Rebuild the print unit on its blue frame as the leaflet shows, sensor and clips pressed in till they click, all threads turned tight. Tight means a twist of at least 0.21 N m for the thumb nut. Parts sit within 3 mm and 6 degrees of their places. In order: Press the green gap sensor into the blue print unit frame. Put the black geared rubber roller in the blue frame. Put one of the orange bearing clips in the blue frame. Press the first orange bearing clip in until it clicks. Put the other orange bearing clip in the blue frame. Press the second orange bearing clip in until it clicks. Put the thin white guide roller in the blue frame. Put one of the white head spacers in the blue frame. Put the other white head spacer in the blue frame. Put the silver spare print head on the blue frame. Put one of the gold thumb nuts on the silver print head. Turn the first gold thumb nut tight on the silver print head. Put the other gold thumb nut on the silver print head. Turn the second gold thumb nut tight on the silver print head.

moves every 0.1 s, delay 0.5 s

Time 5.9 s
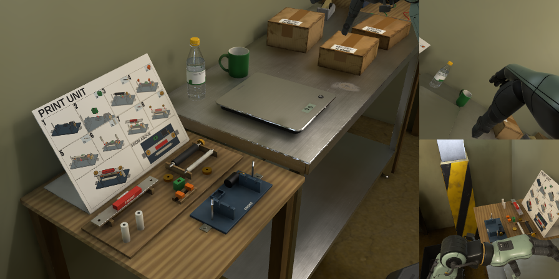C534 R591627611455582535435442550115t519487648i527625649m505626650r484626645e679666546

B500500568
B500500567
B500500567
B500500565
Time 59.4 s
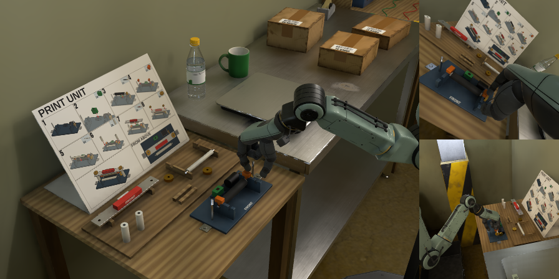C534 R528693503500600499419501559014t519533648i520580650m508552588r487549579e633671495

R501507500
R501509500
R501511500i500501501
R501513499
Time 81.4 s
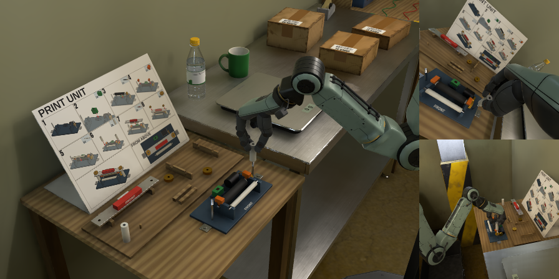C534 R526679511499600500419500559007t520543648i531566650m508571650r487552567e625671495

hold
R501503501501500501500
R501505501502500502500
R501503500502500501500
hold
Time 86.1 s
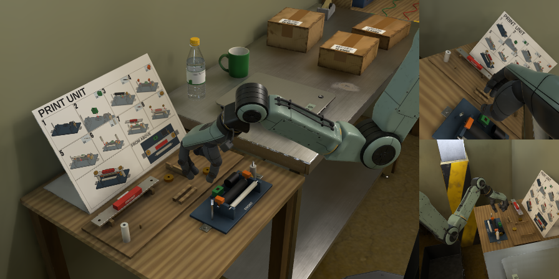C534 R489684485500600502412499548029t519532648i531580650m508580650r487548580e597664488

R459501472499496501500
R462501474499497501500
R468504479499498502500
R476508484499498502500
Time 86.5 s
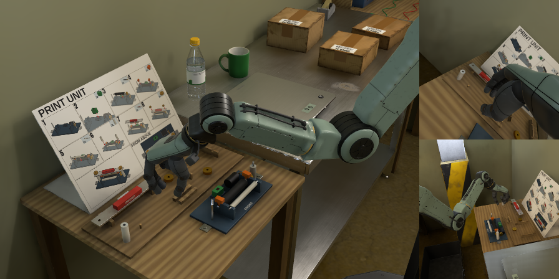C534 R470684472501600501409500542029t519532648i531580650m508580650r487548580e580655482

R487508491
R495503497
hold
hold
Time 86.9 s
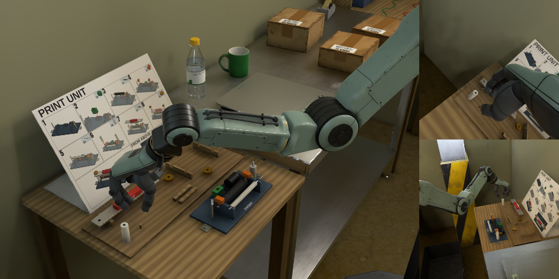C534 R452684460501600500407501537029t519532648i531580650m508580650r487548580e565641476

hold
hold
R500509501
R500517501501500500500
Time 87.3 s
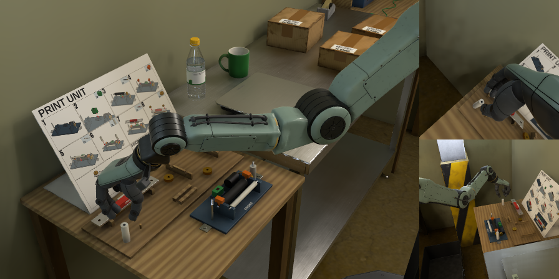C534 R447687456500600500407501536029t519532648i531580650m508580650r487548580e559635473

R500519500
R499515499
R500513500
R501510500
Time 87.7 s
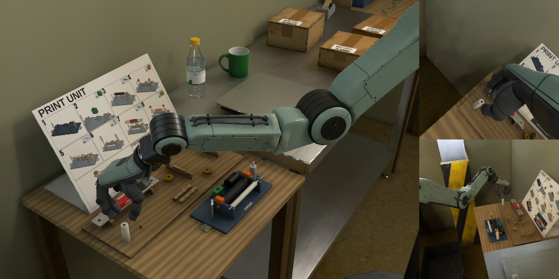C534 R447687456500600499407500536029t519532648i531580650m508580650r487548580e560635473

R501506500
R500502500
hold
Ri500499500m500498500
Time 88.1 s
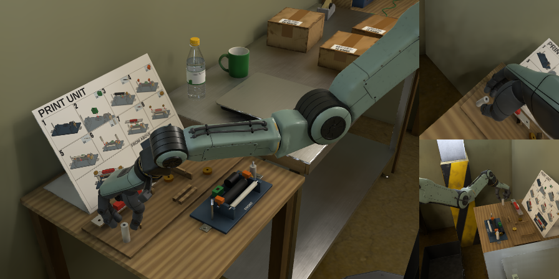C534 R447695456500600500407500536029t519532648i531580650m508580650r487548580e559635473

Rt500503500i500496500m500495500
hold
Rt500503501i500496500m500495500
Rt500503501i500496500m500495500
Rt500503500i500496500m500495500
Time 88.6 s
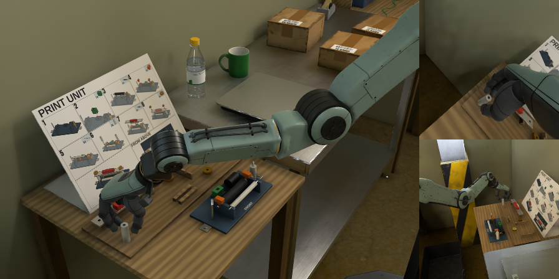C534 R447697456500600500407500536029t519532648i531580650m508580650r487548580e560635473

Rt500505500i500496500m500495500
Rt500505500i500496500m500496500
Rt500505500i500496500
Rt500502500i500496500
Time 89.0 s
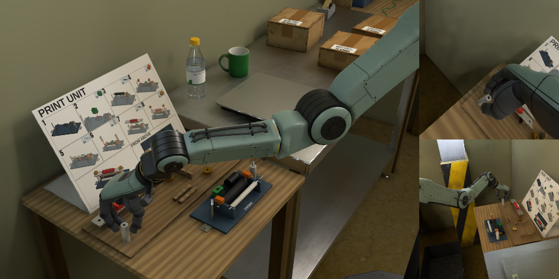C534 R447697456500600500407500536021t519535649i531576650m508574650r487548580e560635473

Rt500505498i499498499m500497498r500500499
Rt501511496i499496498m499494497r500500496
Rt501516495i498495498m499493497
Rt501514496i499494498r500500496
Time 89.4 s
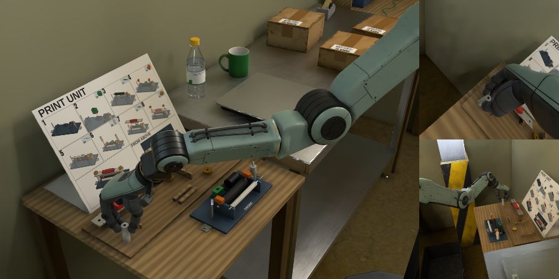C534 R447697456500600500407500536011t520540649i531571650m508569650r487548580e560635473

Ri499493498m500493497r500500497
Rr500500497
Rr500501497
R500498500r500501497
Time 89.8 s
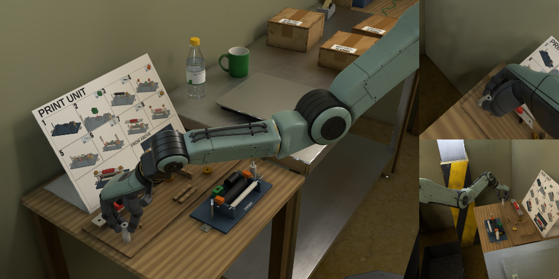C534 R447697456500600500407500536008t520542648i531570650m508567649r487548577e560635473

R500489500
R502477501500501500500r500501497
R508465502500503500500
R515459504500504500500
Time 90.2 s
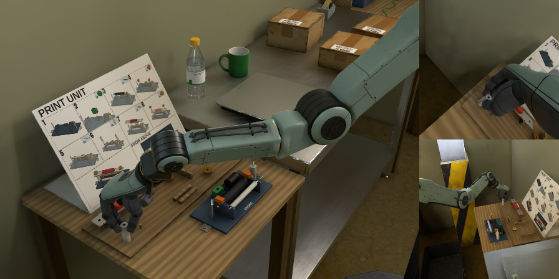C534 R447697456500600500407500536007t520543648i531570650m508567649r487548573e560635473

R525467508500505500500r500501498
R532478511500505499500
R539487513500506499500
R545494515500507499500
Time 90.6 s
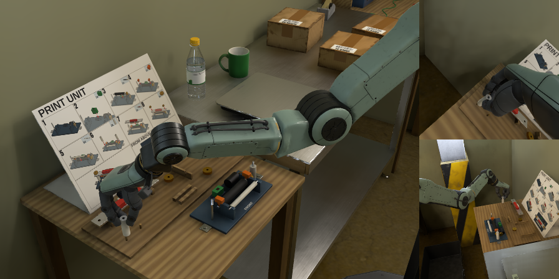C534 R447692456500600500407500537007t520543648i531569650m508567649r487550570e560636473

R549500517500507498500
R550501517500507498500
R550502517501507499500
R550503516501506498500
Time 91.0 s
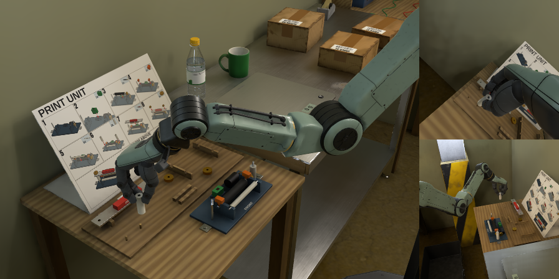C534 R459677460498600500410499544007t520543648i531569650m508567649r487551567e567643475

R543505514500505498500
R529508510500503499500
R517508506501502499500
R508506503
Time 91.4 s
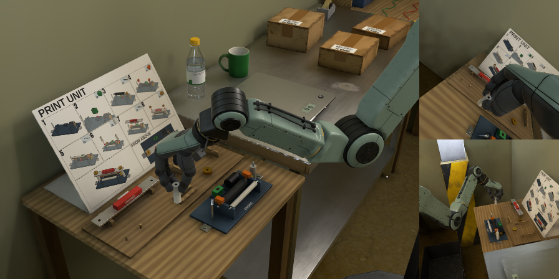C534 R481676468498600499415499553007t520543648i531569650m508567649r487551567e582655478

R503503501
R501501500500500499500
hold
hold
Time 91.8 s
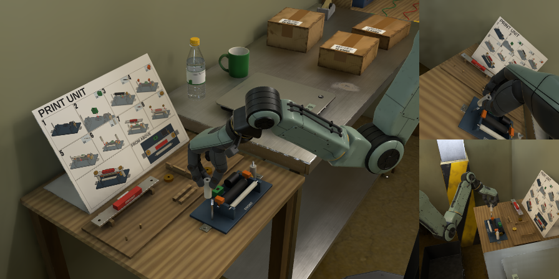C534 R497678473498600500419499558007t520543648i531569650m508567649r487551567e596663482

hold
hold
hold
hold
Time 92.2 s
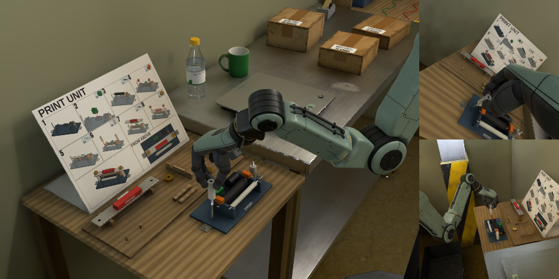C534 R499679473499600500419499559007t520543648i531569650m508567649r487551567e598664483

R501501500500500501500
R502503500500500503500
R502504500
R501504500
R500504500
R499505500
R500504500
hold
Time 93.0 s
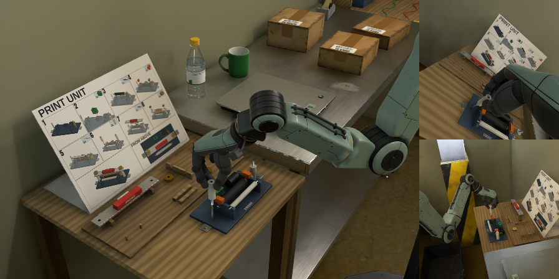C534 R499680473498600500419498559007t520543648i531569650m508567649r487551567e599664483

hold
hold
hold
R500510500
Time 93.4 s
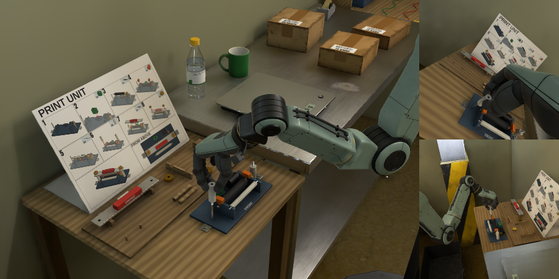C534 R499682473497600500419498559007t520543648i531569650m508567649r487551567e600665483

R500520500
R500524500
R501527500
R500529500
R500523500
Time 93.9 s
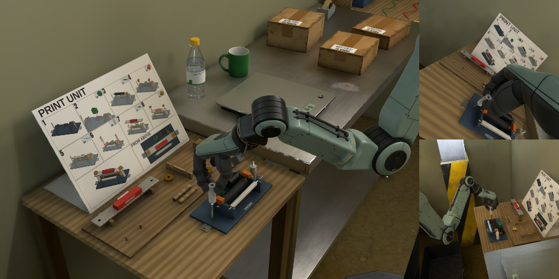C534 R499682473497600500419498559007t520543648i531569650m508567649r487551567e601665483

R501512500
R501502500t500512496i498493497m499494498r500501500
hold
hold
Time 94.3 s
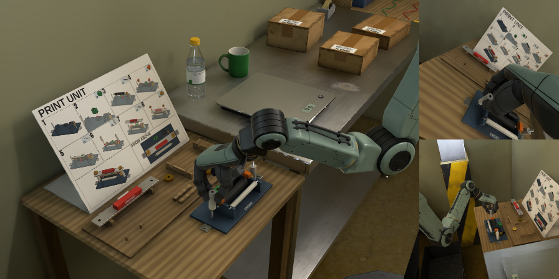C534 R499692473497600500419498559006t520543648i531569650m508567649r487551567e604666485

Rt500509497i499494498m500496498
R500499500t500503499i500498499m500499499
Rt501500500i500501500m500501500
Rt500499500
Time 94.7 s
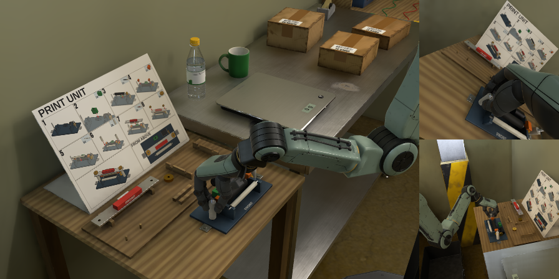C534 R499698473497600500419498559006t520543648i531569650m508567649r487551567e606667485

Ri500501500m500501500
R500498500t500499500i500501500m500501500
R499490501t500497500i500503500m500504500
R496481501t500495500i500506500m500509500r500498503
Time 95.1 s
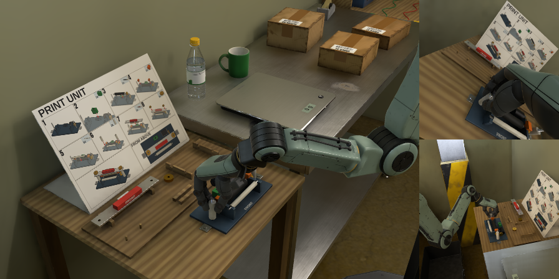C534 R499698473497600500419498559007t519542648i531569649m508567649r486552567e606667485

R483477504r500497507
R468479508t500499500i499501500m501503500r500497508
R457486511500500499500t500497500i499502500m501503500r500499507
R452494512t500494500i500505500m500506500r500500505
